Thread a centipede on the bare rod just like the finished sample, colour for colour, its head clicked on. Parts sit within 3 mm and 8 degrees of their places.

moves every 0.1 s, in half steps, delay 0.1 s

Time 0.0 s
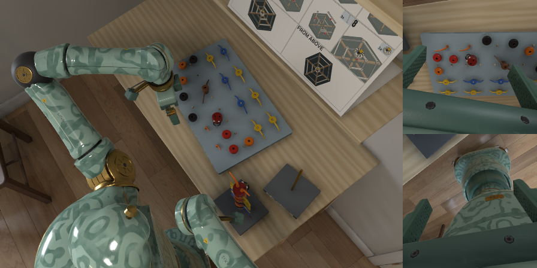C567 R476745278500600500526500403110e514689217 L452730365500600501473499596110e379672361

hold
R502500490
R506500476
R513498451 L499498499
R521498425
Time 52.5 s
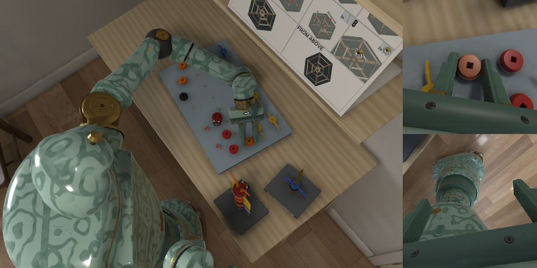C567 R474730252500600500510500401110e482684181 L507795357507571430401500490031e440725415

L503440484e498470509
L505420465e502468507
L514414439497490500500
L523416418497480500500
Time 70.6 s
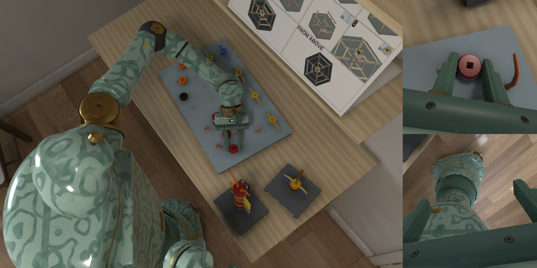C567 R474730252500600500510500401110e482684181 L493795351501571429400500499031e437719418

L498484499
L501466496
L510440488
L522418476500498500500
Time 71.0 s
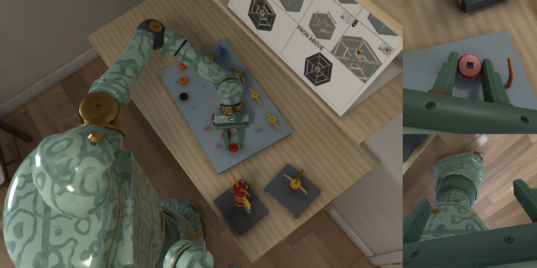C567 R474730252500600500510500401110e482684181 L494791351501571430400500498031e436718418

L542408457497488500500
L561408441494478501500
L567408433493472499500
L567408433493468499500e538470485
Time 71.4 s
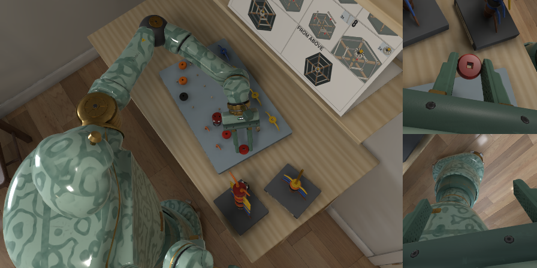C567 R474730252500600500510500401110e482684181 L504771341509570429401499487031e440713418

L564406434494466498500e542460480
L561406434497464497500
L559404434500464500500
L560406435502464501500
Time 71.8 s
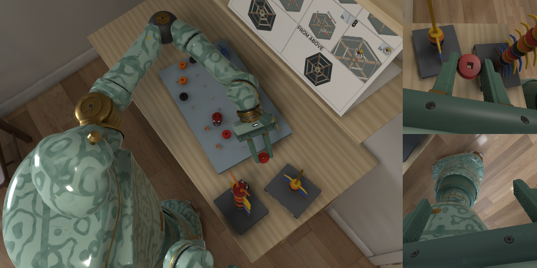C567 R474730252500600500510500401110e482684181 L518752327527568432407500463031e449705413

L569414437503462503500
L581426442503460503500
L591454455504464501500
L592484469504472501500
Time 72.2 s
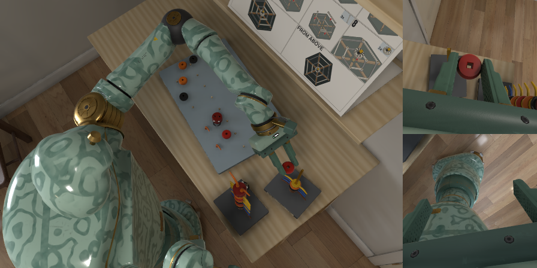C567 R474730252500600500510500401110e482684181 L534734314543570443421499439031e462691402

L568508480502482501500
L537518489
L514514496
hold
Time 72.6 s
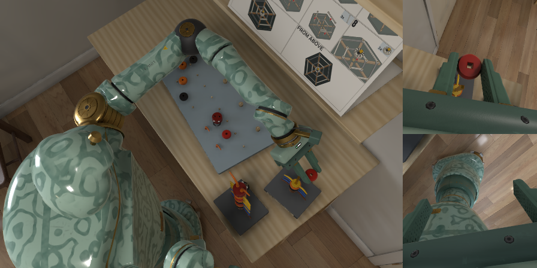C567 R474730252500600500510500401110e482684181 L546736310548571449428500431031e470689392

hold
L499502502
hold
hold
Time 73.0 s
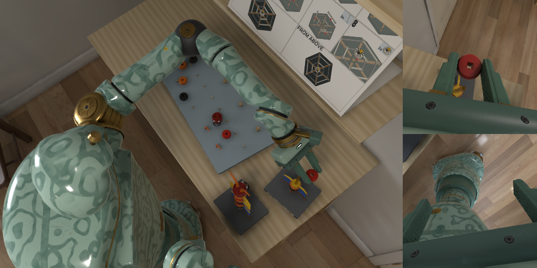C567 R474730252500600500510500401110e482684181 L547736310549571449428500431031e471690391

L488498511
L480500522
L477500525500498500500
L480502522
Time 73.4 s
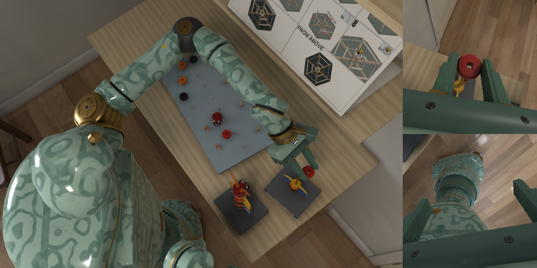C567 R474730252500600500510500401110e482684181 L544737313549571449428500431031e469690394

L488508511
L496512505
L500516500e503498497
L500518500e501500498
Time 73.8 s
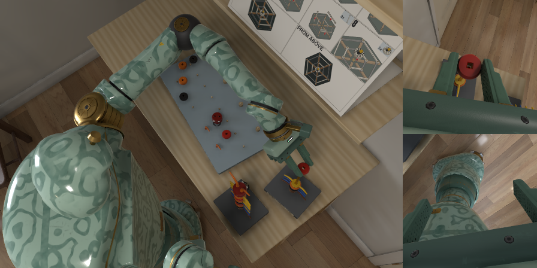C567 R474730252500600500510500401110e482684181 L542738315549571449428500430031e467691397

L499528502
L500542500
L502564501
L502580501
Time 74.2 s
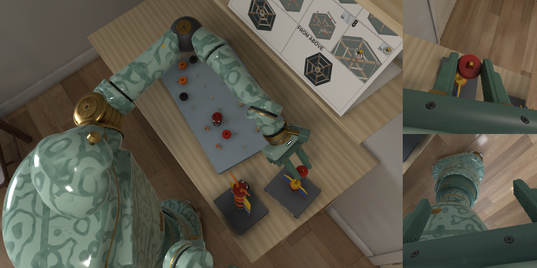C567 R474730252500600500510500401110e482684181 L542746315549571449428500431031e467693396

L500588503500498500500
L500588503
L500576503
L500560503
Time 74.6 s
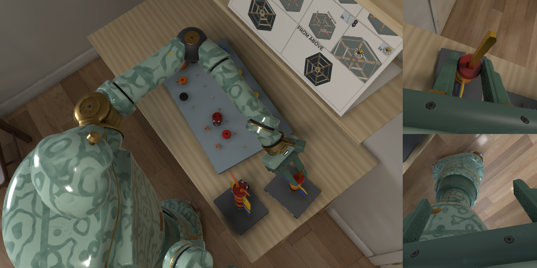C567 R474729252500600500510500401110e482684181 L542764315549571450428500430031e469702395

L502540501
L503524503501500498512
L503512503
hold
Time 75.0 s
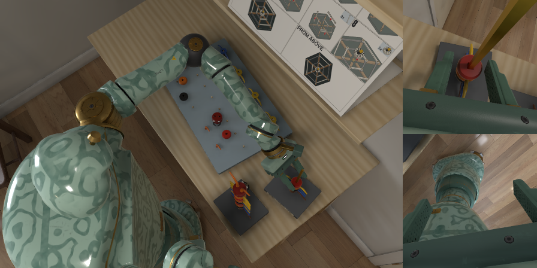C567 R474730252500600500510500401110e482684181 L542772315549571449428500431043e470708395

hold
hold
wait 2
L491492508e494488508
L479484519
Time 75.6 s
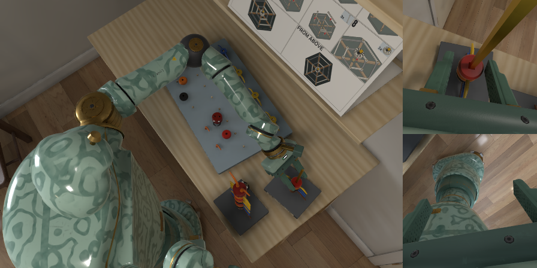C567 R474730252500600500510500401110e482684181 L542773315549571449428500431043e470708394

L466478545
L455482569
L453496593499502502500
L456510608499506502500
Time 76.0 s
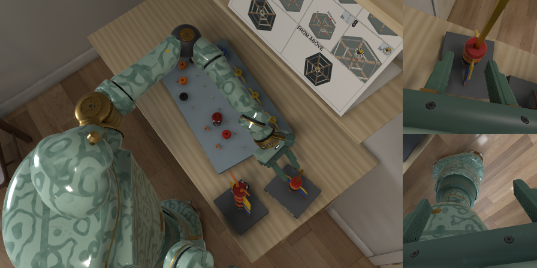C567 R474730252500600500510500401110e482684181 L536769324549571450428501430043e463705403

L458516615500506500500
L458514615500506500500
L460512607500506500500
L466510593500506500500
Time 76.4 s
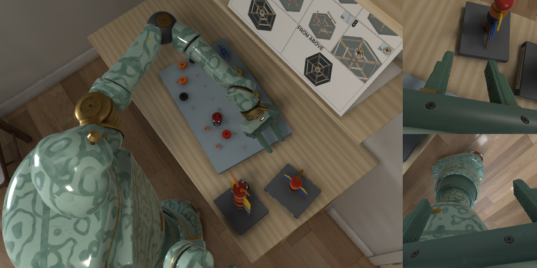C567 R474730252500600500510500401110e482684181 L526771348547571448426500433043e445706415

L476508568
L484506541500502500500
L495502519
L498500506
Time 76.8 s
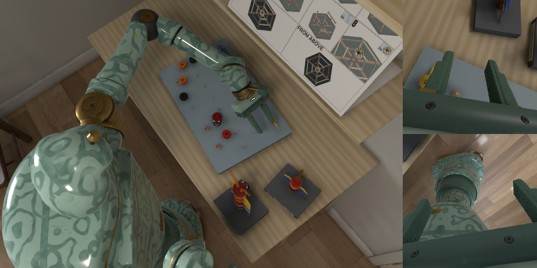C567 R474729252500600500510500401110e482684181 L521773363546571446424500435043e434709420

hold
hold
B499503500
B495511500
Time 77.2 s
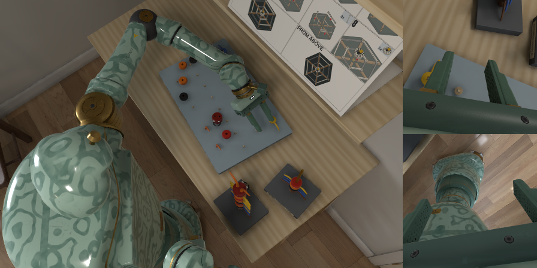C567 R474730252500600500510500401110e482684181 L521773364546571446424500435043e433709420

B491520500
B489525500
B489523500
B493515500
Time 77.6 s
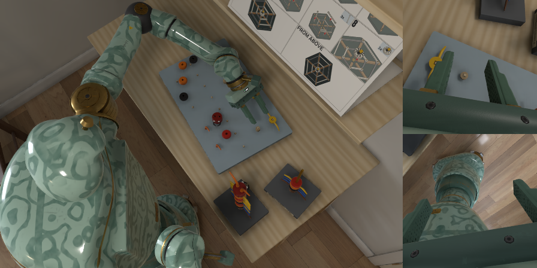C567 R469729261500600500510500401110e478684188 L516773372546571446424500435043e429709427

hold
hold
hold
hold
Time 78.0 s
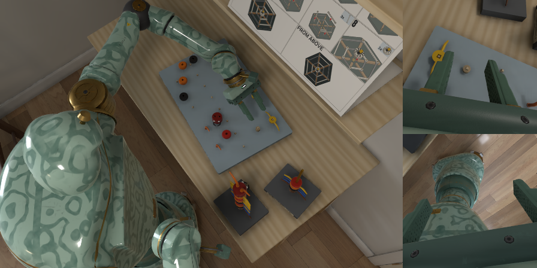C567 R468730262500600500510500401110e476684191 L515773374545571446424500435043e427709431

hold
hold
hold
L496498512500500500493
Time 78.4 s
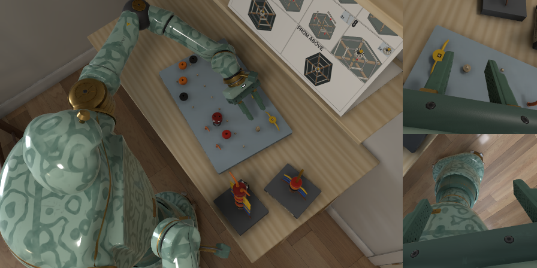C567 R468730262500600500510500401110e476684191 L515773374546571446424500435043e427709431

L489500530
L479506560500498500500
L472512585
L464514605500496500500
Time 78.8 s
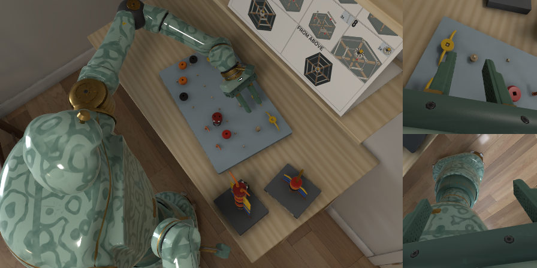C567 R468730262500600500510500401110e476684191 L512774383546571447424500435036e423709432

L461514615500496500500
L460514622501496498500
L460514622501496498500
L459512621500494500500
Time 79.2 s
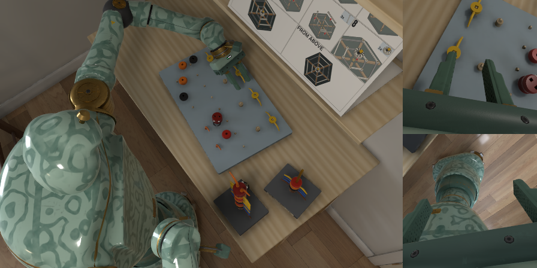C567 R468729262500600500510500401110e476684191 L503777408548571448426500432036e411710434

L459510621500494500500
L459508621
L457506620501496498500
L461504612501494498500
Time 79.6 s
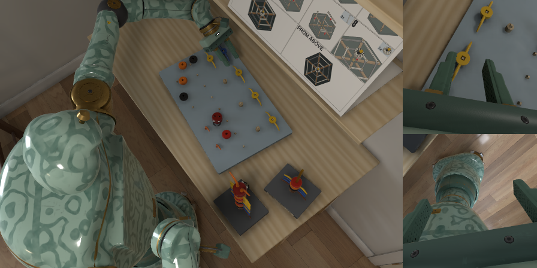C567 R468729262500600500510500401110e476684191 L494779434549571449429500430036e407710434

L466504596
L478512562502498501500
L490520531
L497516510
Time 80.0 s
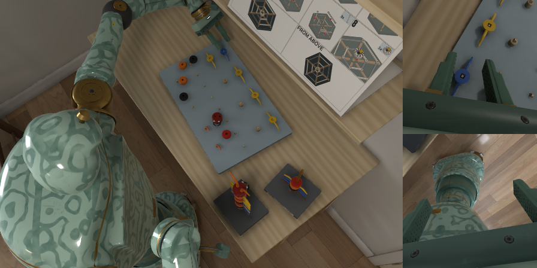C567 R468729262500600500510500401110e476684191 L488781451551571451430500428036e410712434

L499506502
hold
hold
L503510497
L504522495498500499500
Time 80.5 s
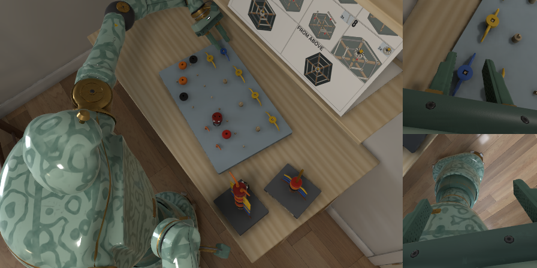C567 R468729262500600500510500401110e476684191 L487783452551571451430500428036e411713434

L502536494
L501542496
L501538498
L500526500
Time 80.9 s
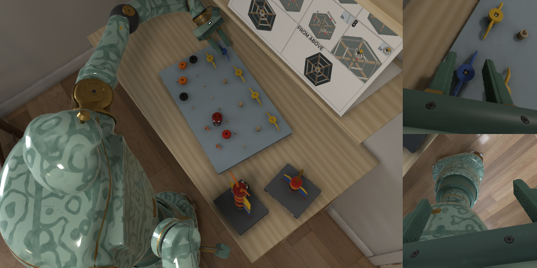C567 R468729262500600500510500401110e476684191 L488790451551570450430500428036e415716433

hold
hold
hold
L500500500500500500482
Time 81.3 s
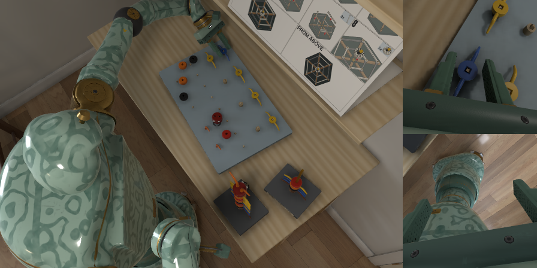C567 R468729262500600500510500401110e476684191 L488793451551570450430500428036e416718432

hold
hold
L498500499
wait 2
L498486499500500500490
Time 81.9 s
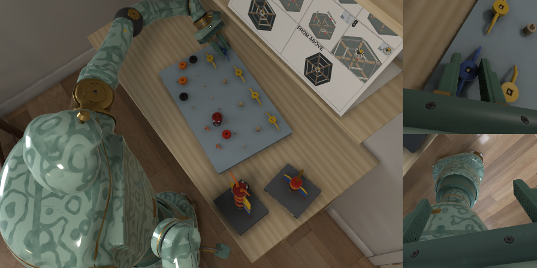C567 R468730262500600500510500401110e476684191 L488793451551570450430500428025e417719432

L498470496
L499446479
L501432454
L505440421
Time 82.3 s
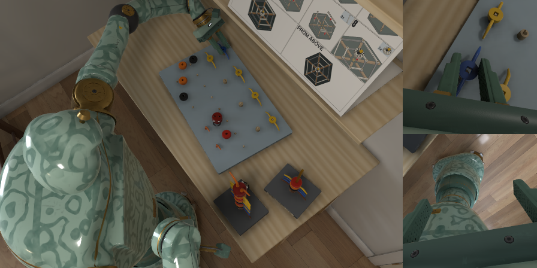C567 R468730262500600500510500401110e476684191 L488787449551570451431500428024e412714434

L506458394
L509466381
L513464379497500500500
L515462380497498500500
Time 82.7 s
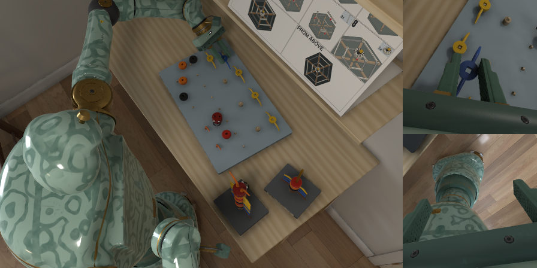C567 R468730262500600500510500401110e476684191 L490777429552570451431501428024e399707435

L519460381
L522460384499496502500
L525458384499496502500
L528456386498494499500
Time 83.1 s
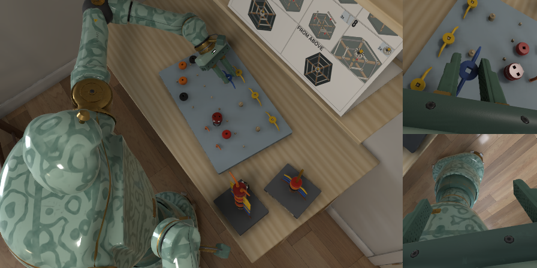C567 R468729262500600500510500401110e476684191 L494769404552570452432500426024e397706435

L533452390498494499500
L537450394497492500500
L540448396499490502500e576508495
L545446400500490500500e584502491
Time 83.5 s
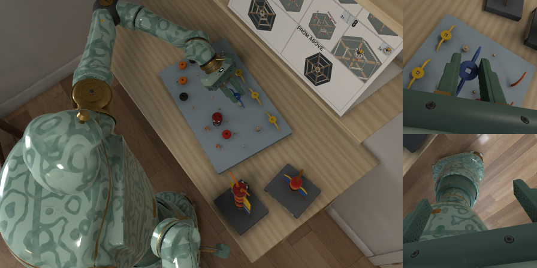C567 R468729262500600500510500401110e476684191 L502759380555570454436500423024e406708435

L550442404500488500500
L551444405500488500500
L556442409500488500500
L559444409500486500500
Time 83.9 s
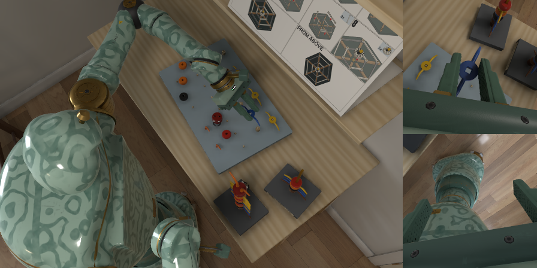C567 R468729262500600500510500401110e476684191 L512747359558570459442500419024e426708431

L562448408500486500500e612478441
L564452405500488500500e608474430
L567458405500490500500e600474421
L571468406500492500500e591478414
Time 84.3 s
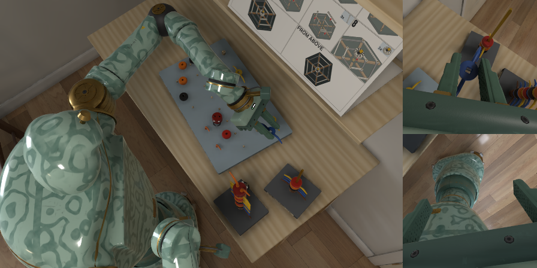C567 R468730262500600500510500401110e476684191 L526736339562570464450500413024e451704418

L573482410500494500500e581482406
L573500420502496501500
L567514433
L547522458500498500500
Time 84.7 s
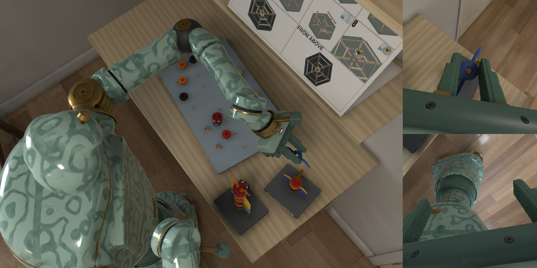C567 R468729262500600500510500401110e476684191 L541732320562571468454500411024e468700399

L526524480
L511516496498500499500
hold
L499500502
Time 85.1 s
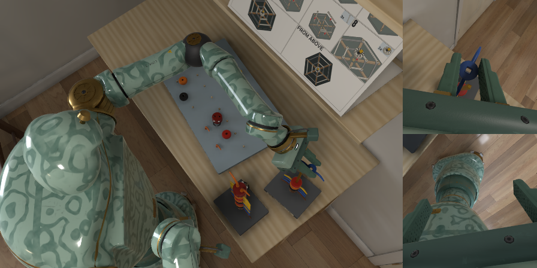C567 R468730262500600500510500401110e476684191 L549737314563571468455500411024e473703391

hold
L497500500
L487500503
L477502502
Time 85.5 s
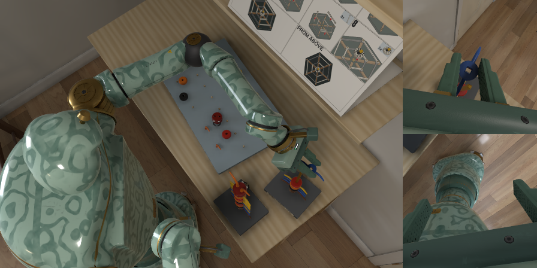C567 R468730262500600500510500401110e476684191 L548737314563571468455500411024e473703391

L475504503
L477506502
L486510501
L494512501
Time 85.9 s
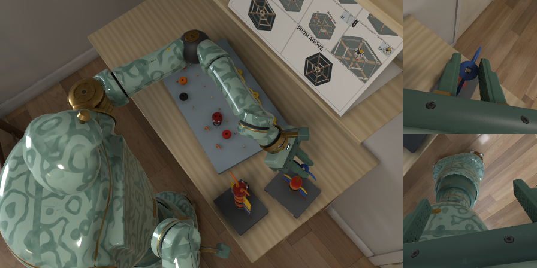C567 R468730262500600500510500401110e476684191 L543738314563571468455500411024e471703394

L500514500
L500518500
L498532499
L499552502
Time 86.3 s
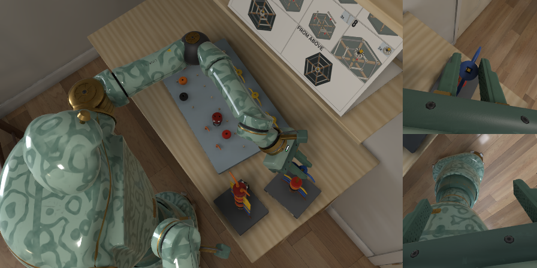C567 R468730262500600500510500401110e476684191 L543742314563571468455500411024e471705394

L499576502
L499590502
L500588500
L499576502
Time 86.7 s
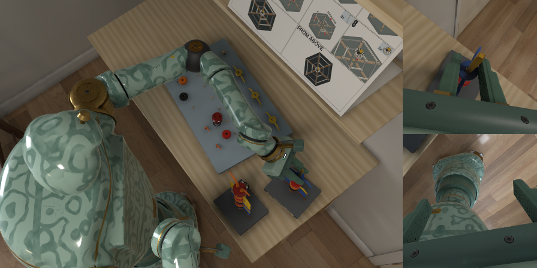C567 R468730262500600500510500401110e476684191 L543758314563571468454500411024e471714394

L499554502
L500532500500500500511
L500512500
L499504502
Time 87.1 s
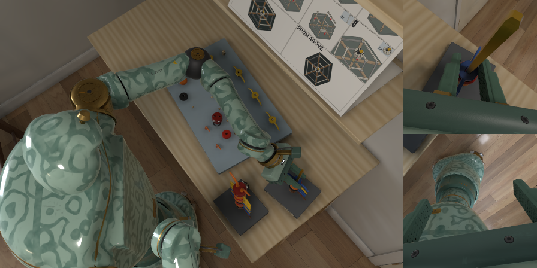C567 R468730262500600500510500401110e476684191 L543769314563571468455500411035e470722393

hold
hold
hold
L489490504
L477482512500500500507
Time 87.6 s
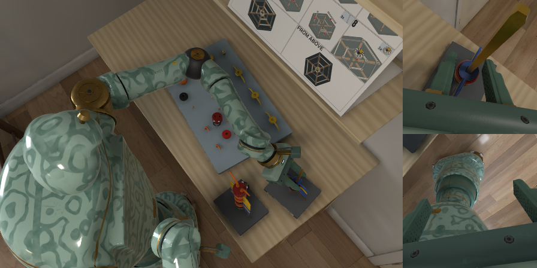C567 R468730262500600500510500401110e476684191 L543769315563571468454500411035e470722393

L456476532
L436478551500502500500e460480565
L426494572500512500500e438482586
L422512586500522500500
